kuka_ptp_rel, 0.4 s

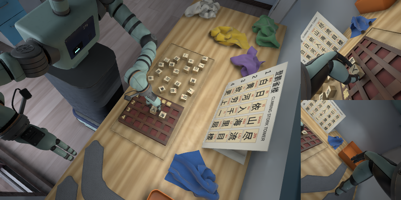R joints 105 125 -70 121 126 -82 48, 418 -425 1083, 0 0 -100, 100 -1 0, 81, tips 13 -10 103, 18 89 104, 3 90 105. L joints 73 11 -53 88 61 -118 111, 544 -76 821, 0 0 -100, -100 0 0, 15, tips 14 -21 104, 13 -58 105, 6 -38 52. Torso joints 166. Base. Camera 710 -408 1580, -24 42 -87, 88 48 -1

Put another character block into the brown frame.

R: PTP_REL {A1 0.00, A2 0.06, A3 -0.10, A4 -0.06, A5 0.01, A6 0.10, A7 -0.17}
L: PTP_REL {A1 -0.04, A2 -0.17, A3 -0.13, A4 -0.25, A5 -0.26, A6 0.23, A7 -0.07}
L: GRIP(0.4)
